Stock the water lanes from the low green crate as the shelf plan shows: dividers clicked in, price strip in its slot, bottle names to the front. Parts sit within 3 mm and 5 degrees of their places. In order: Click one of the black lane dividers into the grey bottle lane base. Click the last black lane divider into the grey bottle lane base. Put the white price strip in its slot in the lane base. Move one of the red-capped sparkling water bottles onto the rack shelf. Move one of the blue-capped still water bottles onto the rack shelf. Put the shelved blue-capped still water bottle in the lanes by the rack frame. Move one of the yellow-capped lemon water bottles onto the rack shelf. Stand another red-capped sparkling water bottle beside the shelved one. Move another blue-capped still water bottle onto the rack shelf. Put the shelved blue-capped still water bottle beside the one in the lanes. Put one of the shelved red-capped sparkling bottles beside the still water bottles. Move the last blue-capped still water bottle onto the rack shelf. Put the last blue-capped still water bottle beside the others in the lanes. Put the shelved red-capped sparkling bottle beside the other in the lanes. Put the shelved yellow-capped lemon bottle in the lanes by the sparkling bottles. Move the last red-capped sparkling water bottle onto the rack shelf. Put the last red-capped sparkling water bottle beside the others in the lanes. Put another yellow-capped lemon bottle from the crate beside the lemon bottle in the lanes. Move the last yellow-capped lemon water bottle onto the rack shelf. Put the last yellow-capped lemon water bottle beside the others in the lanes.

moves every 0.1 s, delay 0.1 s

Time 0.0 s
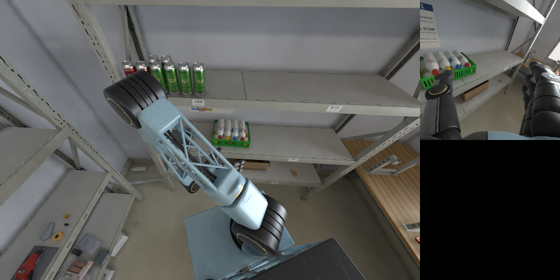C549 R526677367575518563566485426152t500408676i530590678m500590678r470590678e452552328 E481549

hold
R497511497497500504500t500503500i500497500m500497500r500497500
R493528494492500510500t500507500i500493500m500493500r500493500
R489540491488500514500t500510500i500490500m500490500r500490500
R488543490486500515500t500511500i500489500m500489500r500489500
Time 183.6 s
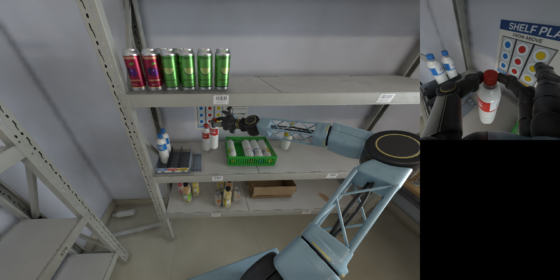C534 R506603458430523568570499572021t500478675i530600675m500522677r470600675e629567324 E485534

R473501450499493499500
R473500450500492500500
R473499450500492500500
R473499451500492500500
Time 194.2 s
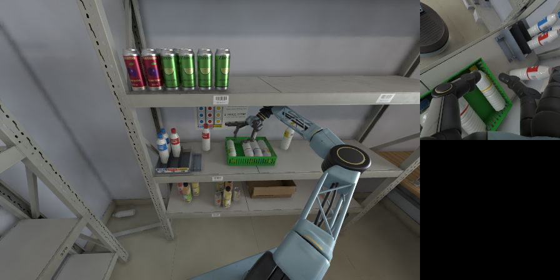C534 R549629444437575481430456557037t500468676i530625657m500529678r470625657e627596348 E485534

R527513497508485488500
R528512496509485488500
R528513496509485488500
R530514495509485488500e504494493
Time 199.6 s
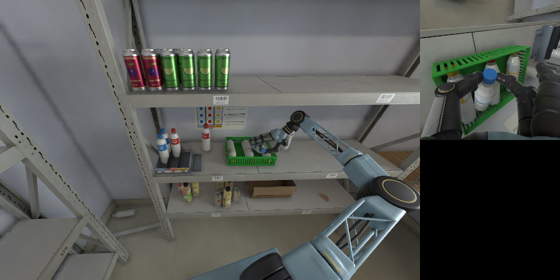C534 R589644437442581507420442514022t500475675i530602673m500521677r470602674e650610321 E485534

R502486507493511515500i500494503
R501487506492509515500
R501487505491509515500i500496502e501518503
R501486506490509515500e500515503
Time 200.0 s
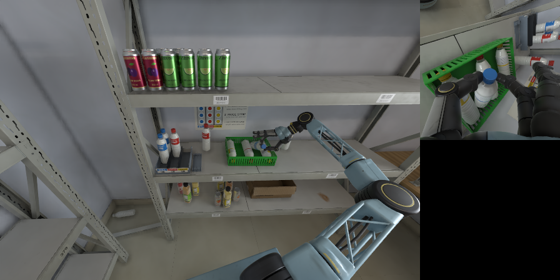C534 R590639440427568509437429532022t500475675i530596676m500521677r470603673e651614320 E485534

R501487506490510514500e501512501
R501487507490510513500e500508502
R501487508490511512500e501507499
R501488509489511512500e501509498
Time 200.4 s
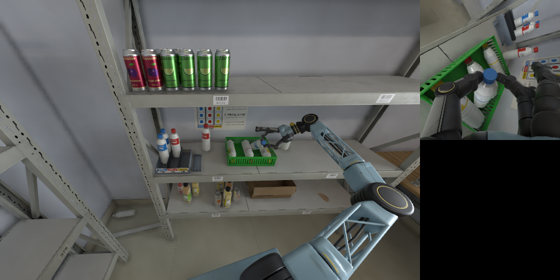C534 R590633442417554511458425551022t500475675i530595676m500521677r470603673e651619322 E485534

R501487510489512512500
R501489511490512511500
R500490513490513510500
R501490514490513510500
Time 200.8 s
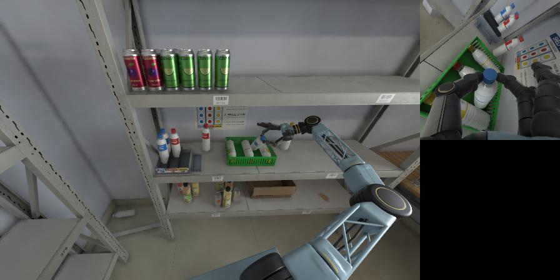C534 R590629446412544516477429566022t500475675i530595676m500521677r470603673e651621321 E485534

R501490515490514510500
R500491517490514509500
R500491521488513507500
R499491526486511505500
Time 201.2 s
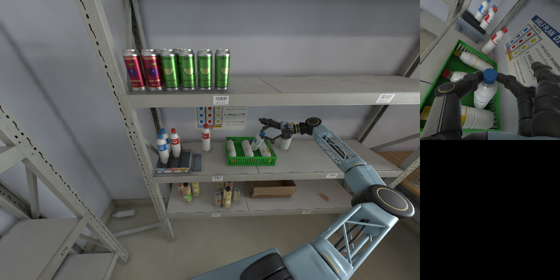C534 R590625454411535528502441581022t500475675i530595676m500521677r470603673e651621320 E485534

R499491529485511504500e489485517
R500493529485511503500
R500495529485512503500
R500496530485512502500
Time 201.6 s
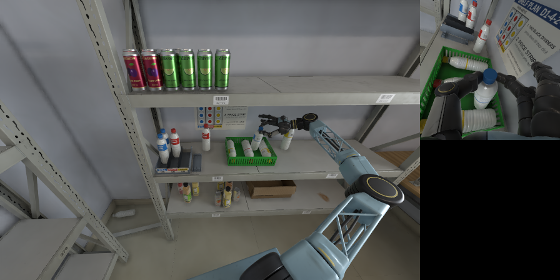C534 R590622466413536533518461590022t500475675i530595676m500521678r470603673e647615328 E485534

R499497528486511501500
R500499526487510500500
R499500523488509500500
R500500520490508500500
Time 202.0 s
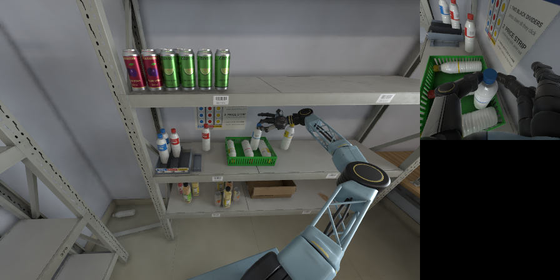C534 R590621478417542537532481593022t500475675i530595676m500521678r470603673e640607336 E485534

R500500512495506499500
R500499504499503499500
hold
R500500500
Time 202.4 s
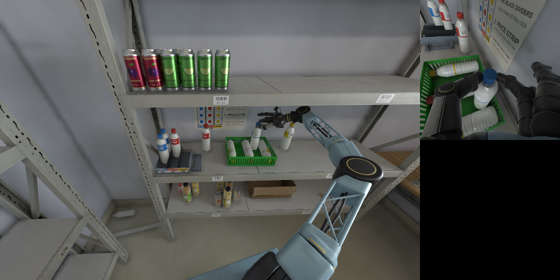C534 R590621482420544539538488592022t500475675i530595676m500521677r470603673e636604340 E485534

hold
R500497500500501500500
R500494500500502500500
R500490499501503501500
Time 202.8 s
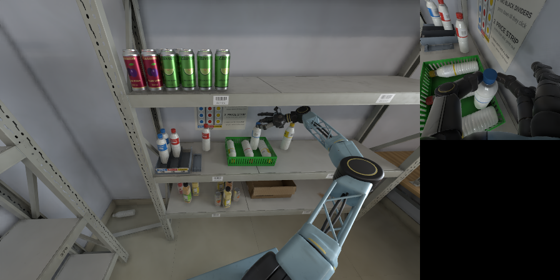C534 R590621482420544540539489591022t500475675i530595676m500521677r470603673e637604340 E485534

R500485498502505502500e508498488
R500480498502507503500
R500475498502509504500
R500471497503510504500
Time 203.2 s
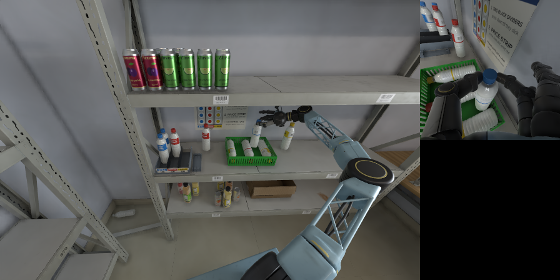C534 R590615482422541547547488588022t500475675i530595676m500521677r470603673e639602335 E485534

R499471497503510504500
R496472497503509504500
R492473495503508504500
R487478494503505504500
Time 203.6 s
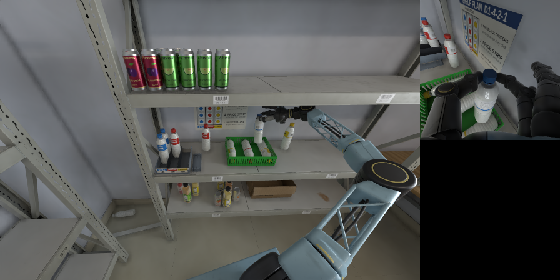C534 R589604481427534559559488580022t500475675i530595676m500521677r470603673e643596327 E485534

R484483493502501503500e504500493
R475489492502496503500e502506500
R468491488502492503500e500507506
R460495485501488503500e498510510
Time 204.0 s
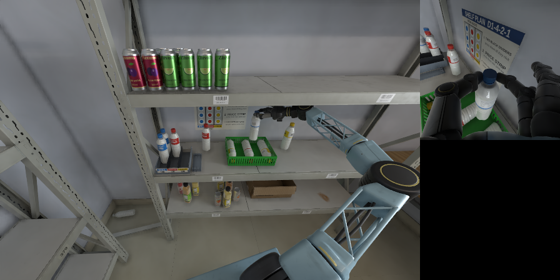C534 R580598478425529559559488580022t500475675i530595676m500521677r470603673e644594323 E485534

R457497485501486502500e496513515
R452500485501484503500
R448499483501482503500
R446499482501482503500
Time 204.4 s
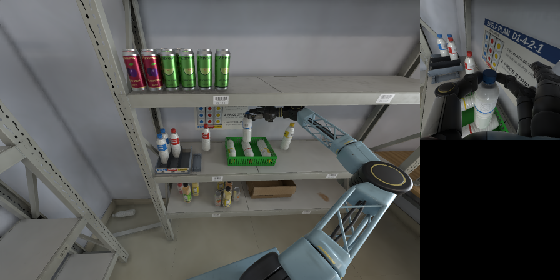C534 R562597472414525544542489590022t500475675i530595676m500521677r470603673e643599328 E485534

R445499482501482503500
R446501482500482503500e483515530
R447503483500482502500e481515530
R448506483500482502500e479516531
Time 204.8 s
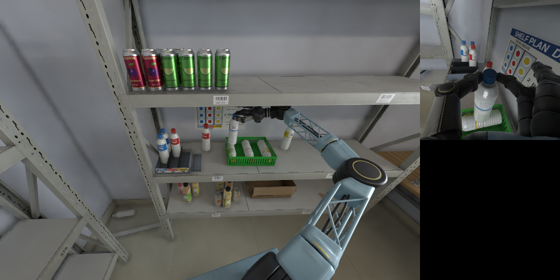C534 R540598464405522521519489598022t500475675i530595676m500521677r470603673e638605339 E485534

R450508484500483503500e478515530
R454512486500485503500e479517528
R459516487500487502500e480518526
R464520488500488501500
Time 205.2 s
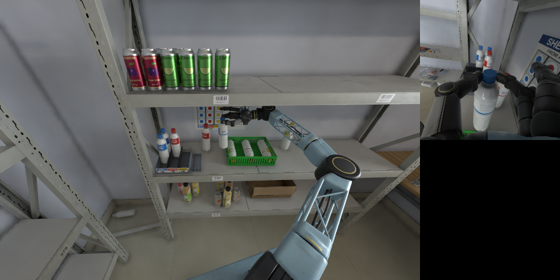C534 R520602457402519499497489599022t500475675i530595676m500521677r470603673e629611351 E485534

R469523489500490501500
R477524492500492501500
R485524494500495501500
R490523496500497501500
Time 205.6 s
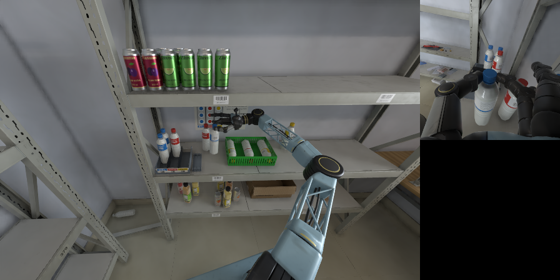C534 R509610454402518487485489598022t500475675i530595676m500521677r470603673e623618358 E485534

R493520497500498501500
R496517498500498500500
R499515499
R500510500
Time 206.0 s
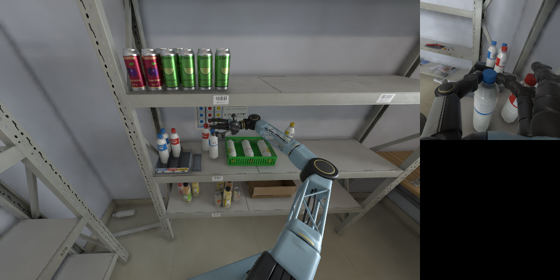C534 R506620452403516483481489598022t500475675i530595676m500521677r470603673e622623360 E485534

R500507500
R500503500e500504500
R501502499e501504499
Re501503499
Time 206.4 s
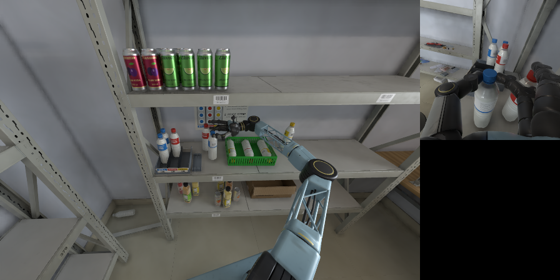C534 R506622453403516483481489597022t500475675i530595676m500521677r470603673e622625360 E485534

hold
R499502500
hold
hold
R499501503
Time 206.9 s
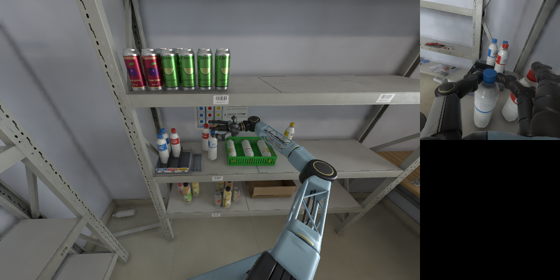C534 R506623453403516483481489598022t500475675i530595676m500521677r470603673e622626360 E485534

R499502506t500522491m500465483r500504498
R499502505t500508498m500487496r500501499
Rt500499500m500500501r500501500
Rm500501500r500499501
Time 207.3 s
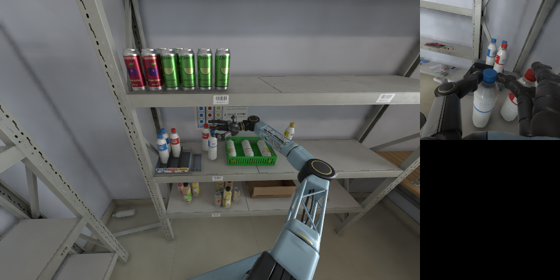C534 R506623454403516483481489597024t500474675i530595676m500521678r470604673e621626362 E485534

hold
Rt500500499m500500499
Rt500497499i500504498m500503499r500502499
Rt500492500i500512494m500509499r500508494
Rt500490501i500517491m500510500r500514490
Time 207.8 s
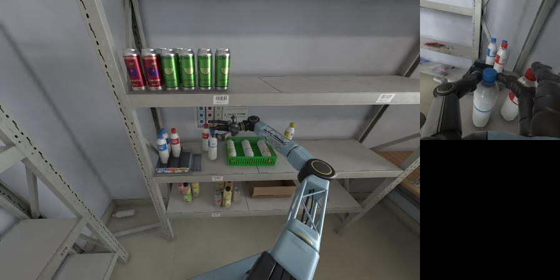C534 R506623454403517483481489597028t500472675i530595676m500524678r470604673e621626362 E485534

Rt500490501i500516490m500507501r500510492
Rt500495501i500515489r500509493
Rt500501500i500513490r500512490
Ri500511492
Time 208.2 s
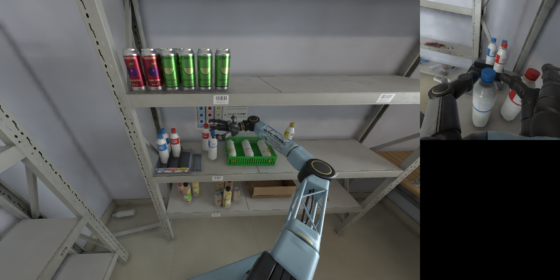C534 R506623454403517483481489597047t500462676i530613666m500533678r470612668e621626361 E485534

R500500500t500503500i500507495m500499500r500512490
Rt500502500
Rr500505496
Rr500505496
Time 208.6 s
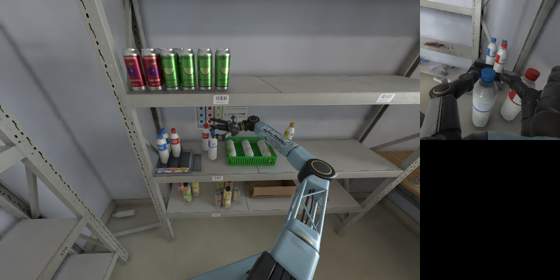C534 R506623454403517483481489597044t500465676i530624658m500532678r470621661e621626361 E485534

R500499499498503500500
R500498498496506499500r500502498
R501497496494509499500
R500498496493510499500
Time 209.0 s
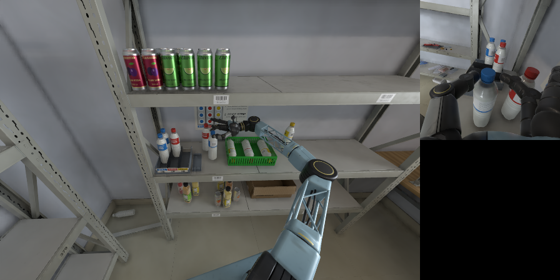C534 R506623454402517486485491598043t500465676i530624657m500532678r470624658e623625360 E485534

R501499496494512499500
R500498497497516500500
R500498496499519500500m500498499r500502498
R501500496500520500500t500503499i500499501m500494498r500501499e525491470
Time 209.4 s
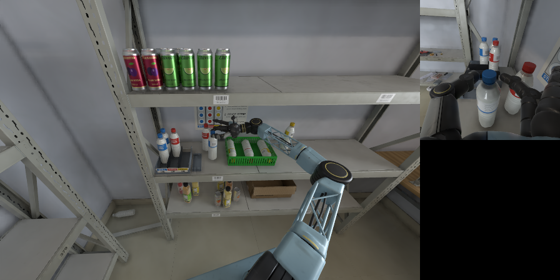C534 R506623453402517502502499600043t500465676i530624657m500532678r470623659e631621351 E485534

R501500497500516500500t500501500i500500499m500499500r500502498
Rt500502500i500499500m500497500r500502498
Rt500505499i500497502m500493498r500499500
Rt500500501i500502499m500501500r500504496
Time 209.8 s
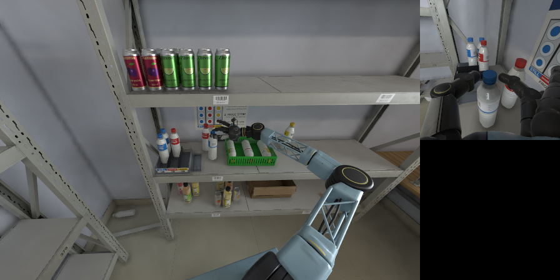C534 R506622453404517522523500597039t500467675i530623658m500529678r470622660e638618342 E485534

Rt500502501m500499501r500504496
Rt500504501m500498502
Rt500508500m500492501
Rt500511500m500490500
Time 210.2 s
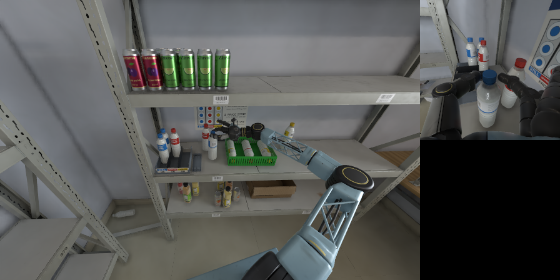C534 R506623452404517522523500597034t500469676i530625657m500527678r470620661e638618342 E485534

Rt500505500m500494500
Rt500505498i500499501m500491496r500504496
Rt500516493i500496503m500473487r500501499
Rt500527487i500492507m500459477r500497502
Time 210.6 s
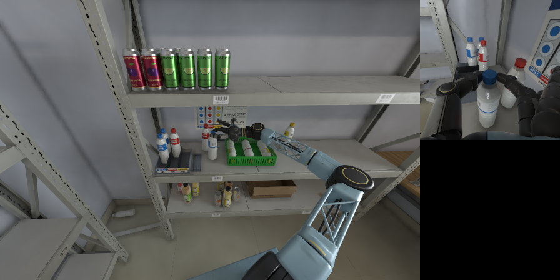C534 R506623452404517522523500597025t500474676i530625657m500522679r470620661e638618342 E485534

R500499500500497500500t500530486m500457475r500494505
R500497501500491500500t500530486i500492506m500455475r500494505
R500496502500487500500i500492506r500496503
R500497503500485500500i500492506r500496502
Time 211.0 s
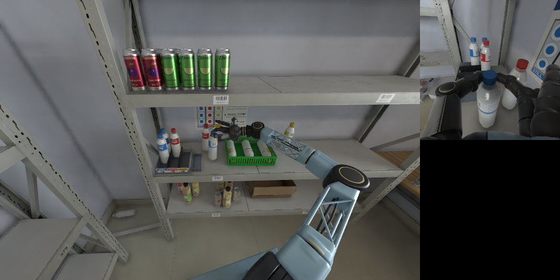C534 R506622452403517515515500599022t500475675i530615665m500521678r470612667e636619344 E485534

R500498502501485500500i500492505r500497502
R499501502500485500500i500492505r500498501
R499502502500488500500t500515494i500498501m500475490
R499501501500493500500t500501500i500506496m500499500r500501499
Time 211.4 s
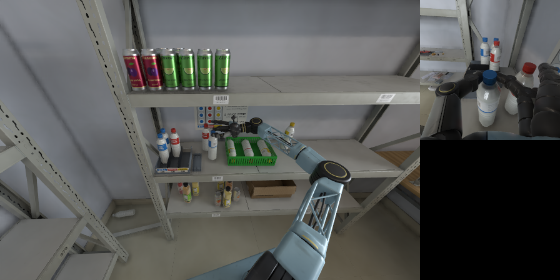C534 R506623453402517495494499600022t500475675i530606671m500521678r470609670e629622353 E485534

Rt500499500m500501500r500502499
hold
Rt500500499
Rt500500499m500500499
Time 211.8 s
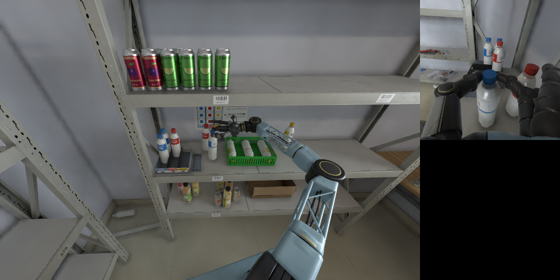C534 R506623453402517491491499600027t500473676i530612667m500523678r470611668e626622357 E485534

Rt500496500m500504500r500501500
Rt500491500i500506495m500510500r500507495
Rt500490500i500509493r500510492
Ri500510492m500506500
Rt500499500i500507494r500509493
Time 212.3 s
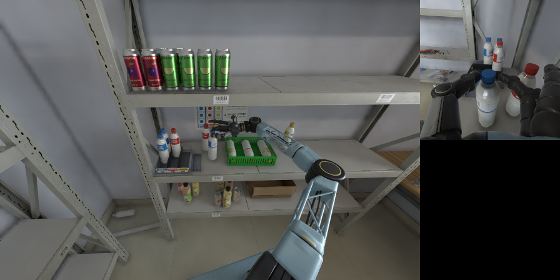C534 R506623453402517491491499600041t500466676i530616664m500530678r470614666e626622357 E485534

Ri500504496r500509492
Ri500503498r500505496
Rr500504497
hold
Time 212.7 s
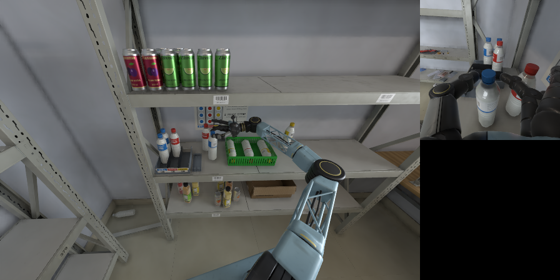C534 R506623453402517491491499600044t500465675i530623658m500532678r470623658e626622357 E485534

hold
R500499497500508499500
R500499495500516497500
R501497493500520496500e529478465
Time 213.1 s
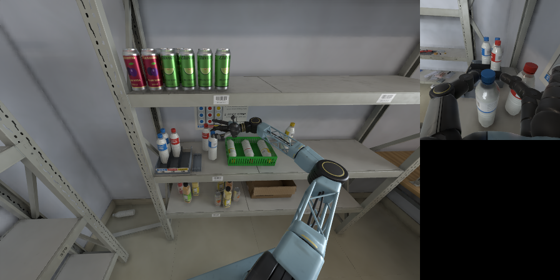C534 R506623453402518498498500600044t500465675i530625657m500532678r470623658e627622354 E485534

R500499496500520495500e523472468
R499500497500520496500
R500498496500521496500
R499498496499521496500
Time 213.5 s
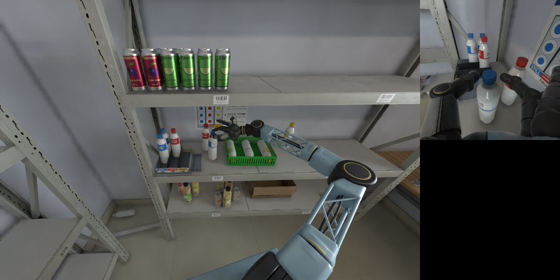C534 R505622452406524525525499597044t500465675i530625657m500532678r470623658e637611342 E485534

R499499497499521496500
R499499497499521497500
R499499497498521497500
R499499497498519497500
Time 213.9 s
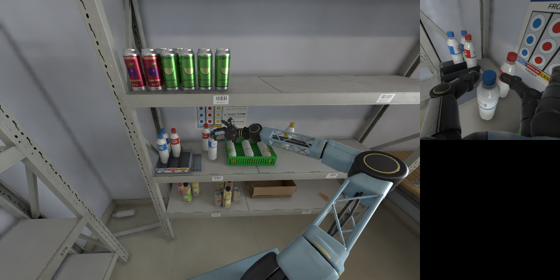C534 R505622451418528550552499585044t500465675i530625657m500532678r470623658e638591332 E485534

R498499497499518497500
R499499497499518498500
R498499497499519498500e464443490
R497500498499520498500
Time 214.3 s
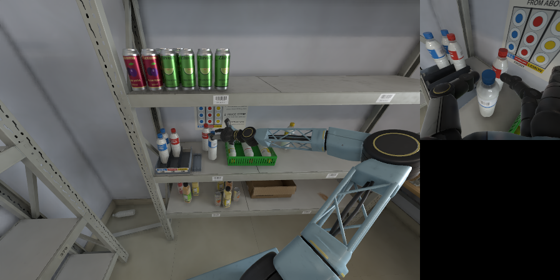C534 R505622451434532568572499570044t500465675i530625657m500532678r470623658e628566325 E485534

R497501498499521498500
R497500498499521499500
R496499498500521499500
R497499499500521499500
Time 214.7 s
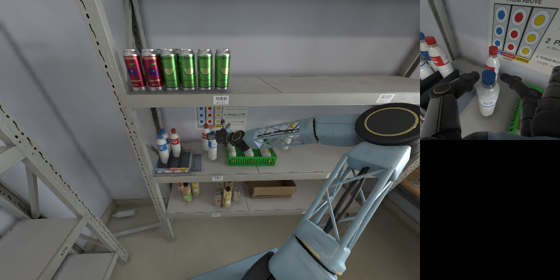C534 R505622450456533584588499547044t500465675i530625657m500532678r470623658e611546323 E485534

R497500499500521499500
R496500498500521499500
R496500499501522499500
R495499500501522499500
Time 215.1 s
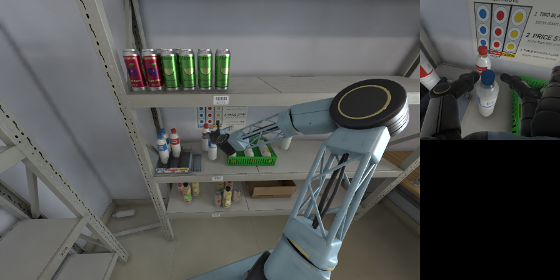C534 R504623450481533593598499520044t500465675i530625657m500532678r470623658e590533325 E485534

R495500500502521499500
R496500500502521499500
R496501500502521499500
R494501500502522499500
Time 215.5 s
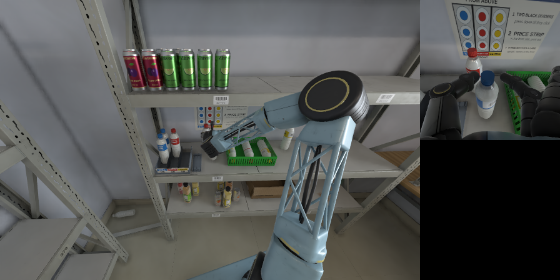C534 R504622450509530595600499491044t500465675i530625657m500532678r470623658e572529331 E485534

R494502500502522499500
R495502501502521499500
R495501501503521499500e470520532
R495501501503521498500e470523533
